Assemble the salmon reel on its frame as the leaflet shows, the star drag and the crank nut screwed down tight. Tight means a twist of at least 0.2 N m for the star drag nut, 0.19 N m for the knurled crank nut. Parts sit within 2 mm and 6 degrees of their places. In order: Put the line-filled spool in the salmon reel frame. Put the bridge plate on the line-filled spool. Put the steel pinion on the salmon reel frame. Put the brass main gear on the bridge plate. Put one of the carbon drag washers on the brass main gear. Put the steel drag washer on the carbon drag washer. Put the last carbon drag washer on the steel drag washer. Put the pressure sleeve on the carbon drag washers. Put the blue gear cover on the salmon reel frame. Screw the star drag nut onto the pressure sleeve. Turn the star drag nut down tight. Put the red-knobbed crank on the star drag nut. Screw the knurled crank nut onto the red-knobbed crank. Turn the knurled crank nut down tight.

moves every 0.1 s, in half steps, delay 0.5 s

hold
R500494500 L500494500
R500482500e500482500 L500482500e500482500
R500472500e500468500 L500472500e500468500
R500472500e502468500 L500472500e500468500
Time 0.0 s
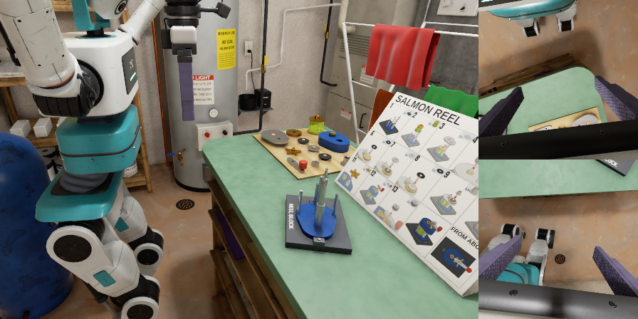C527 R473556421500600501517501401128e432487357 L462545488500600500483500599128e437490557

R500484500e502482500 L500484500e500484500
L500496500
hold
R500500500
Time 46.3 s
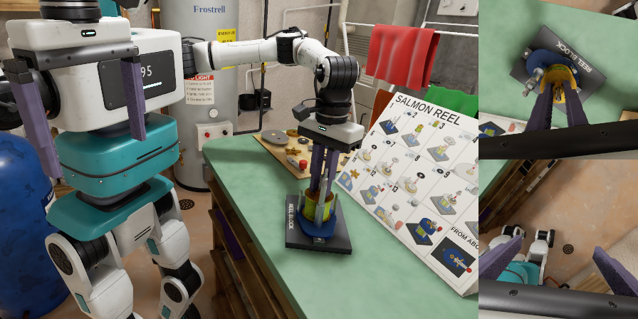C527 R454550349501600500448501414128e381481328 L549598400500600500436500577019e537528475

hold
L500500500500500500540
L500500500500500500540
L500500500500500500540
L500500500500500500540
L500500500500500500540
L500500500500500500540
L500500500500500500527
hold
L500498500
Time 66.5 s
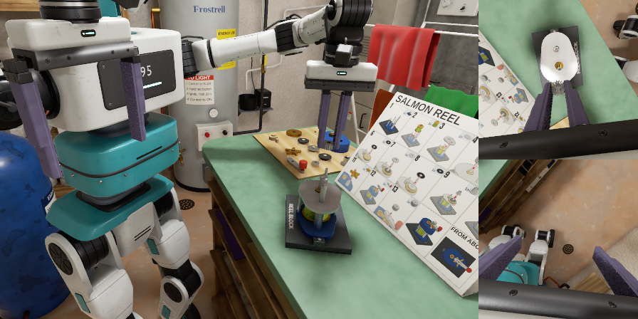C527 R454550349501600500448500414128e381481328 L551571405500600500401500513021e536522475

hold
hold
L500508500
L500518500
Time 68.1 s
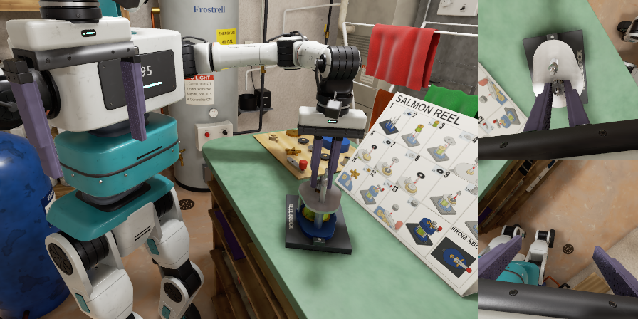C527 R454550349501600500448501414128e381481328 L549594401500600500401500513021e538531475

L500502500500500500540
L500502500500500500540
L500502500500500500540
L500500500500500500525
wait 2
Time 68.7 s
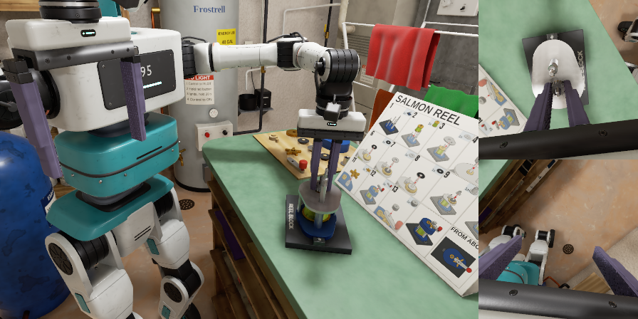C527 R454550349501600500448501414128e381481328 L549595401500600500401500513021e538532475

hold
hold
hold
L500494500
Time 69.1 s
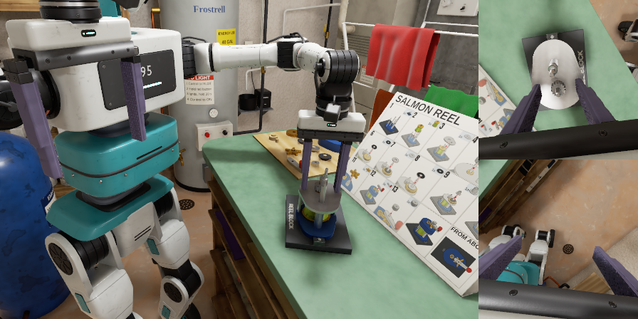C527 R454550349501600500448501414128e381481328 L549595401500600500401500513061e538532475

L500482500
L500462500
L500438500
L500422500
L499414502
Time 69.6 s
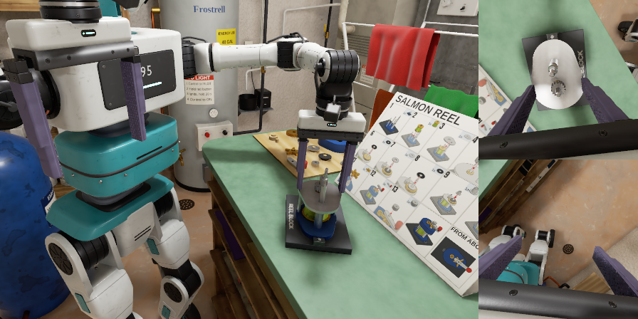C527 R454550349501600500448501414128e381481328 L549595401500600500401500513082e538532475

L501428525
L504458563
L505486595
L506500607
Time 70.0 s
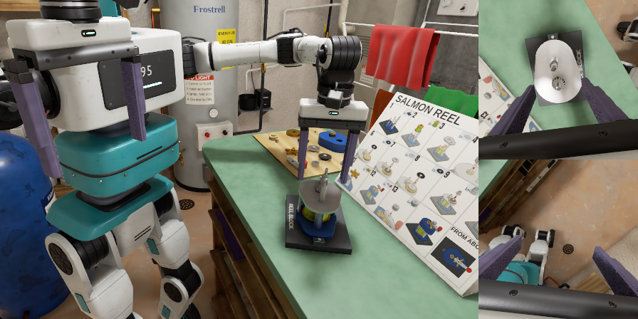C527 R454550349501600500448501414128e381481328 L549589401500600500401500513082e537528475

L506508607
L504512607
L503514609e474514596
L505516609e466512594
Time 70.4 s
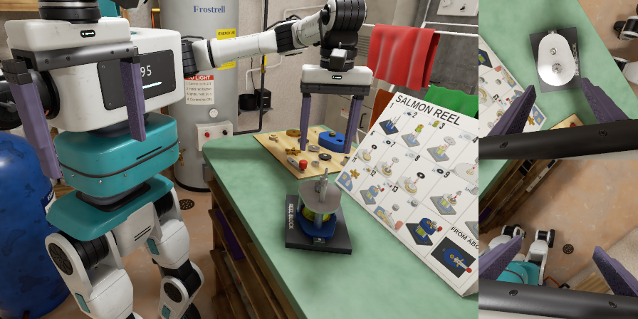C527 R453550349501600500448501414128e381481328 L549572407500600500401500513082e537522480

L506518607
L505522605
L505524605
L506526605
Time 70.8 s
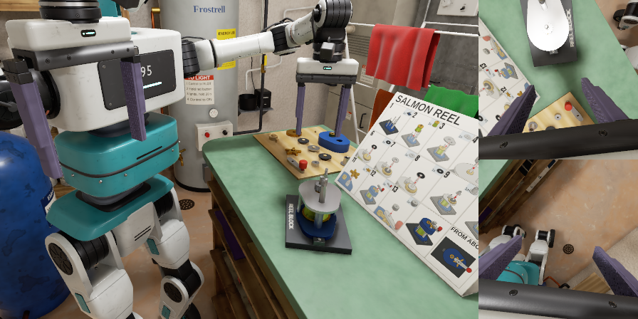C527 R454550349501600500448501414128e381481328 L550573431501600499401501513082e534526502

L506528605
L505530605
L505530605
L505528603
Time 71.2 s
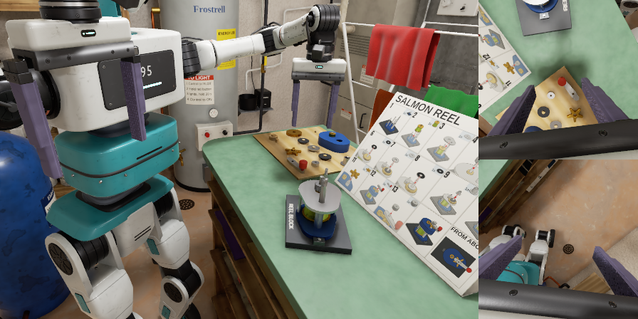C527 R454550349501600500448501414128e381481328 L552577454500600499401501513082e526530523

L507528603
L507530603
L505530605
L505528605e446512525
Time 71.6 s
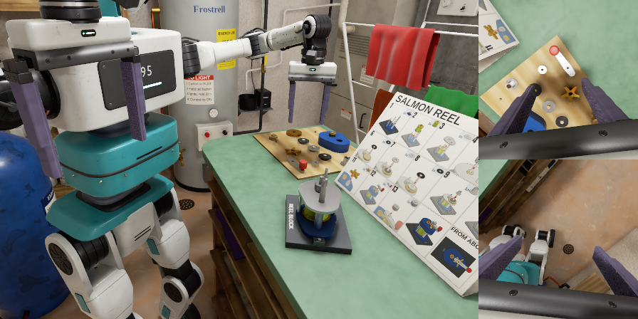C527 R454550349501600500448501414128e381481328 L553583478500600499401500513082e512535539

L505528605e452514518
L505528603
L505532595
L503542580
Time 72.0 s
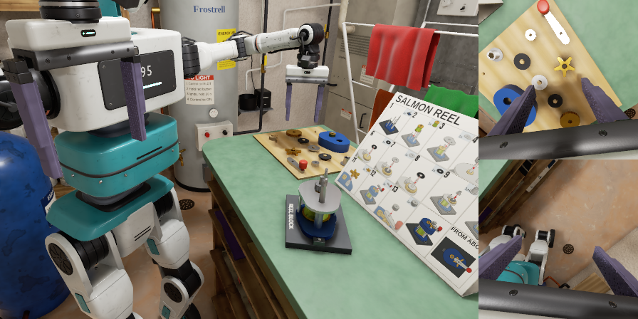C527 R454550349501600500448501414128e381481328 L554590501500600499401500513082e498538549

L504542553
L504534524
L500522506
hold
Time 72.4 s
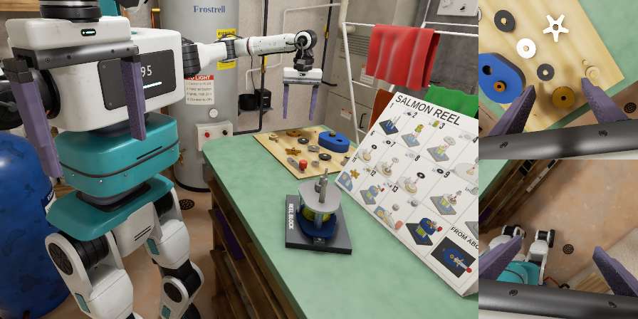C527 R454550349501600500448501414128e381481328 L555595521500600499401500513082e487541554

hold
L501500498
hold
hold
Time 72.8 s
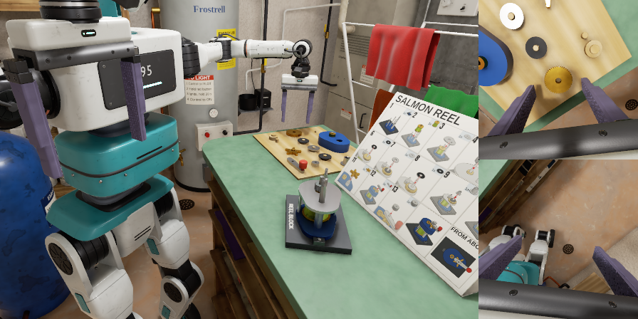C527 R454550349501600500448501414128e381481328 L556605536500600499401500513082e483541555

L500512500500500500494
L500524500
L500536500e502506499
L501542498
L501538498
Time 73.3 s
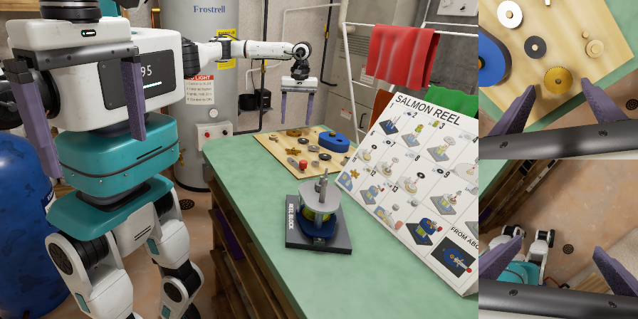C527 R454550349501600500448501414128e381481328 L556606536500600500401500513082e483541555

L500528500
L499514502
L500504500
hold
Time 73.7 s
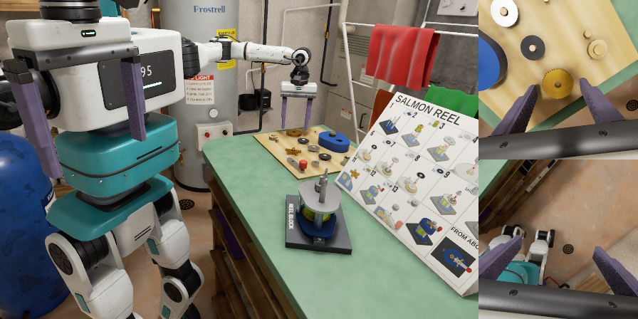C527 R454550349501600500448501414128e381481328 L556611536500600500401500513076e483541555

L500500500
L500500500500500500470
hold
hold
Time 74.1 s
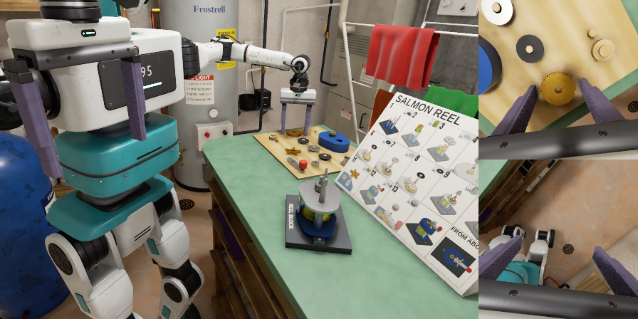C527 R454550349501600500448501414128e381481328 L556617536500600500401500513076e484541555

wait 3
L500498500
L500488500
L500472500
L501448498
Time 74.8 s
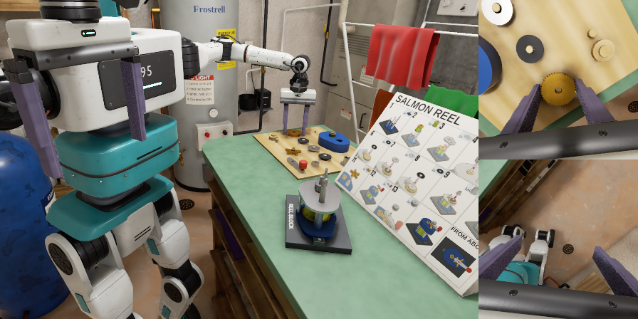C527 R454550349501600500448501414128e381481328 L556617536500600500401500513060e484541555

L500426492
L498420468e509504496
L496426445e525504492
L496442422
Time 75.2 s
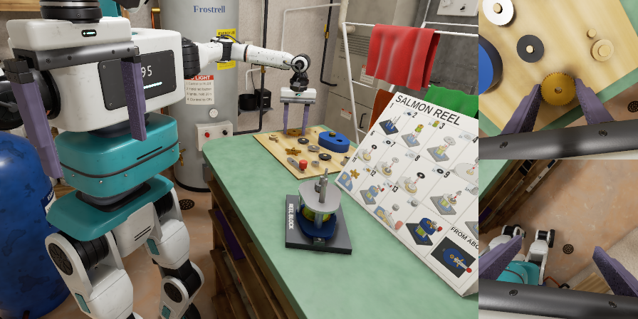C527 R454550349501600500448500414128e381481328 L556616536500600500401500513059e483541555

L495460405
L495468397
L494470395
L493472395
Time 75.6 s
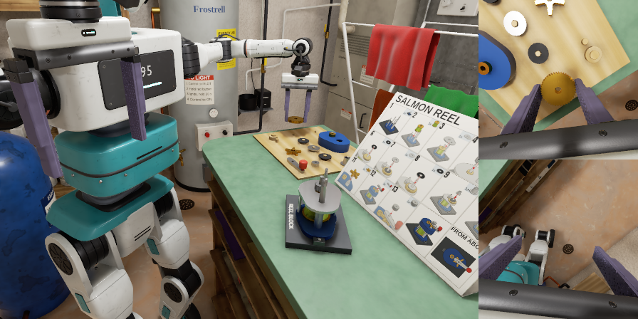C527 R454550349501600500448500414128e381481328 L556602533500600500401500513059e484541555

L494472395
L494472395
L494472393
L494472395e564482447
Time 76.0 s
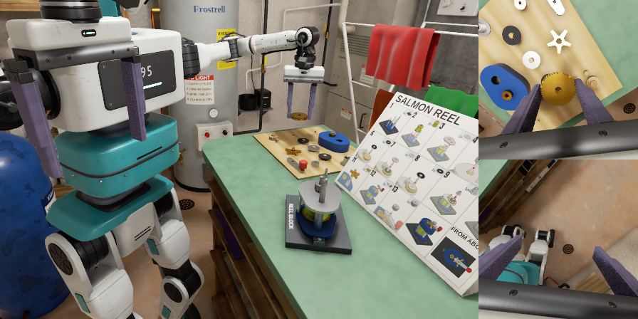C527 R454550349501600500448500414128e381481328 L554591511500600500401500513059e492540552

L494472395e564476439
L495470395e562474434
L495472395e559478427
L494472395e555478422
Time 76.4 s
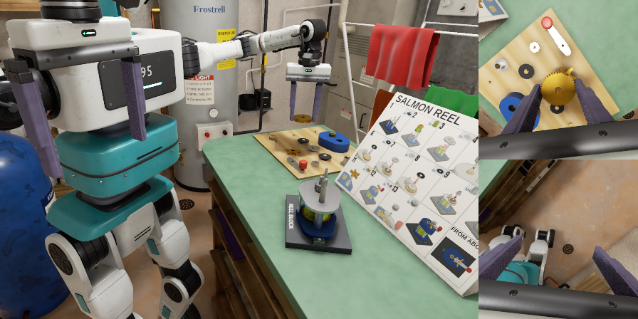C527 R454550349501600500448500414128e381481328 L553586490500600500401500513059e505537545

L494472395e547472419
L494474395
L494476395
L494480393
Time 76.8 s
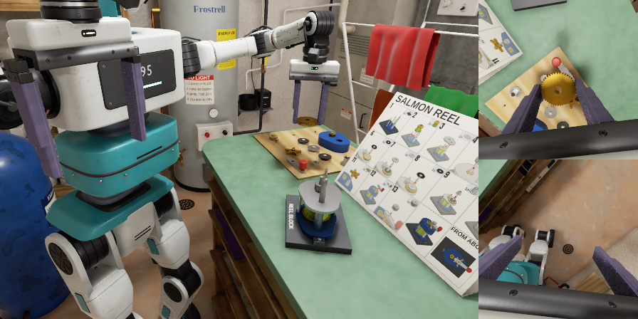C527 R454550349501600500448500414128e381481328 L552580467500600500401500513059e520533531

L494484393
L494486393
L494488393
L495492391
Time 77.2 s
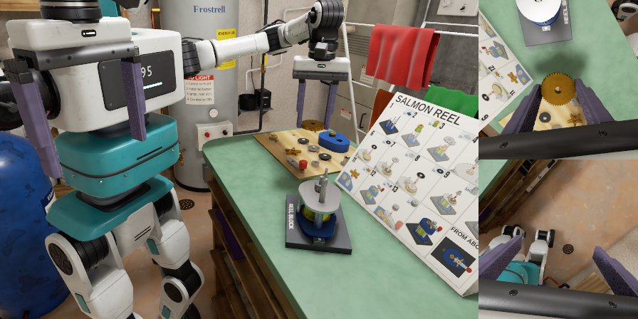C527 R454550349501600500448500414128e381481328 L550574444500600500401500513059e530527513

L494494393
L495498403
L495502418
L499510450
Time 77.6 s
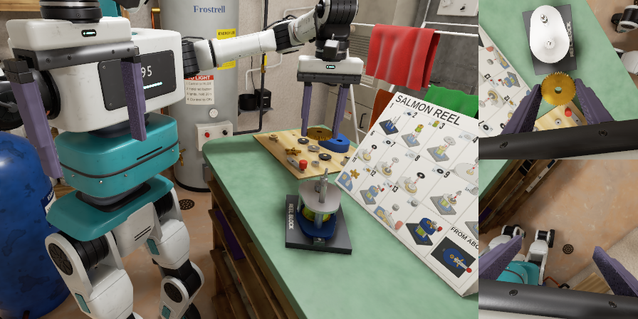C527 R454550349501600500448500414128e381481328 L549571420500600500401500513059e536523491

L501518480
L501514496
hold
hold
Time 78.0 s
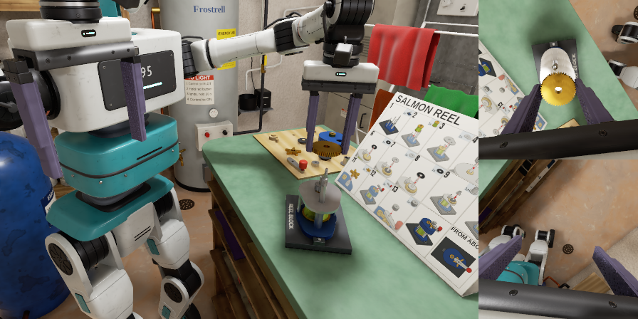C527 R454550349501600500448500414128e381481328 L547570394499600500401499513059e535521468

hold
L500508500
L500518500
L500528500
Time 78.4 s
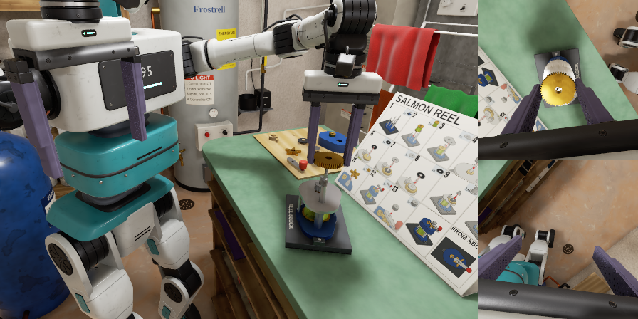C527 R454550349501600500448500414128e381481328 L547573390500600500401500513059e534522462

L500530500
L500526500
L500522500
L500524500
L499530502
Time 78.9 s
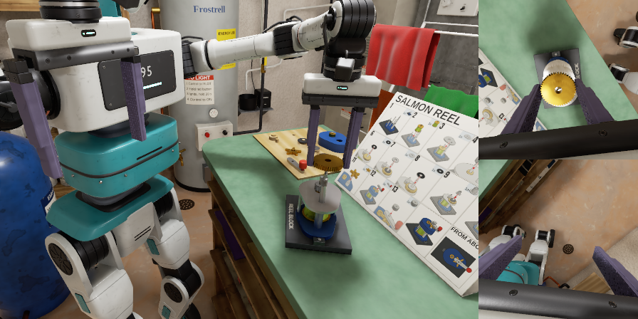C527 R454550349501600500448501414128e381481328 L547575390500600500401500513059e534523462

L499540502
L500548500
L500546500e503516505
L500536500e501512502
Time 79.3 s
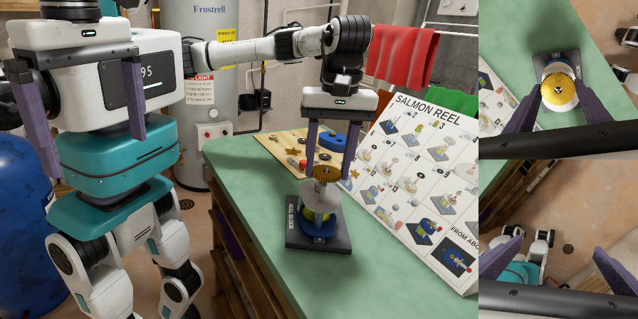C527 R454550349501600500448501414128e381481328 L547581389500600500401500513059e535526463

L500522500e501506498
L499514502
L500504500
hold
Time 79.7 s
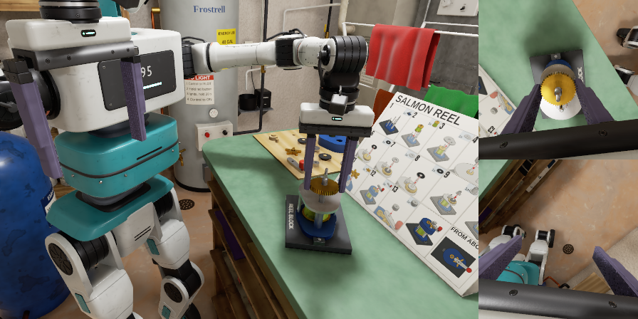C527 R454550349501600500448501414128e381481328 L547590390500600499401500513059e536530464

hold
L500500500
hold
hold
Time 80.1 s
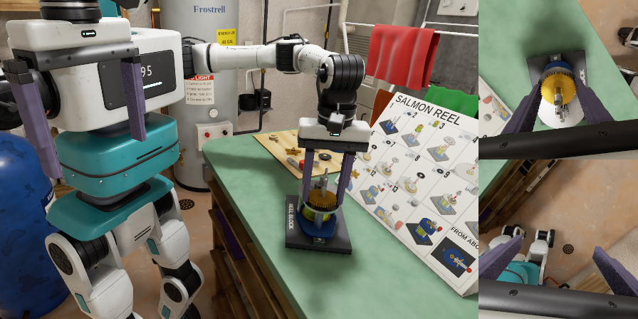C527 R454550349501600500448501414128e381481328 L547596390500600500401500513059e536532464

hold
L500498500
hold
hold
hold
L500498500500500500512
L500500500
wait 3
L500494500
L500484500
L500462500
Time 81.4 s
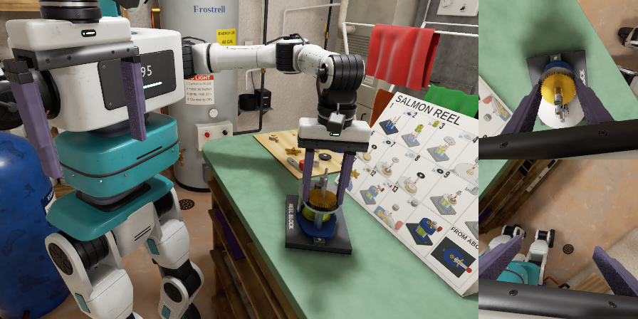C527 R454550349501600500448501414128e381481328 L547596390500600500401500513059e536532464

L500438500
L499422502
L499416502
L494428523
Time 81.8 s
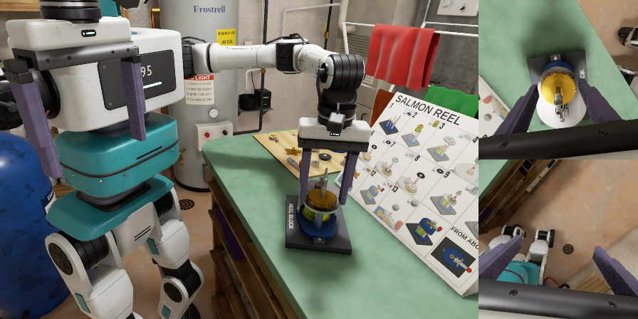C527 R454550349501600500448501414128e381481328 L547595390500600500401500513071e536532464

L484452558
L478478587
L475496601
L474506605
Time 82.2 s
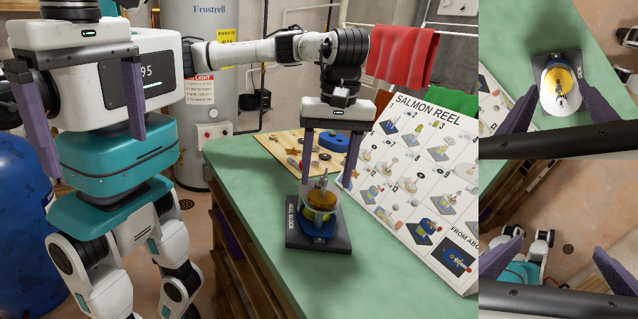C527 R454550349501600500448501414128e381481328 L547583390500600500401500513071e535526463

L473510605
L481512607
L491516608
L505524605
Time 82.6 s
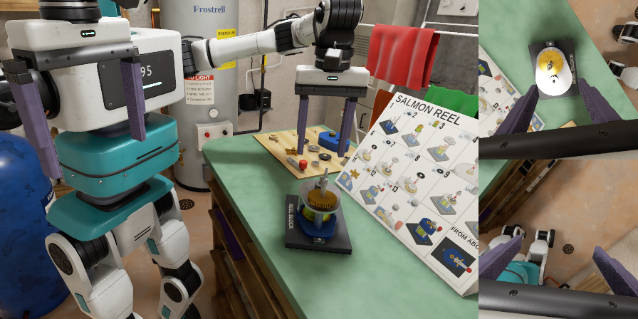C527 R454550349501600500448501414128e381481328 L544572401501600499401501513071e536521474

L520530601
L536534595e465522582
L549538588e464518571
L556540582
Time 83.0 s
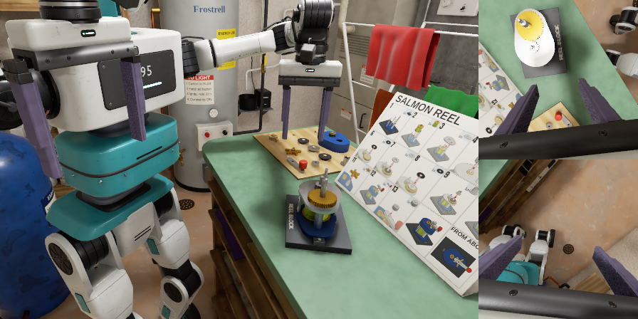C527 R454550349501600501448501414128e381481328 L539573424501600499401501513071e535524497

L561542579
L564542578
L564542578
L564542576
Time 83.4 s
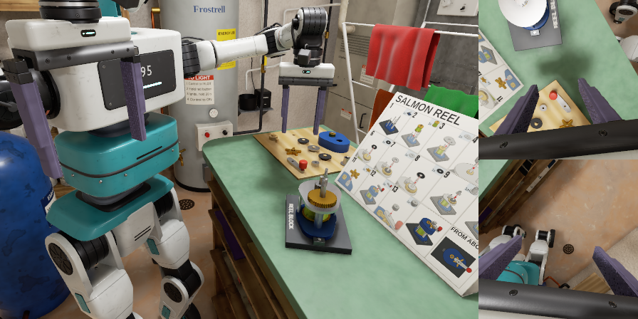C527 R454550349501600500448501414128e381481328 L544579446500600499401500513071e529530518

L564542576
L556546567
L545550554
L530546535
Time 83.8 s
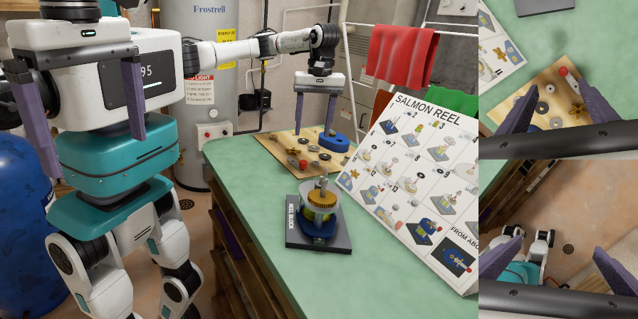C527 R454550349501600500448501414128e381481328 L557588463500600499401500513071e522534529

L515536514
L503520503
L500508500
hold
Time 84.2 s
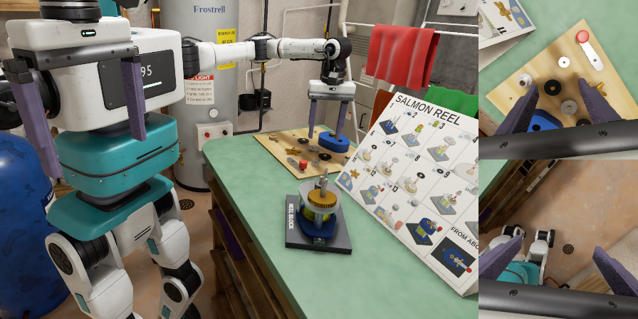C527 R454550349501600500448501414128e381481328 L570598479499600500401499513071e518537533

hold
L500500500500500500487
L501508498
L499520498
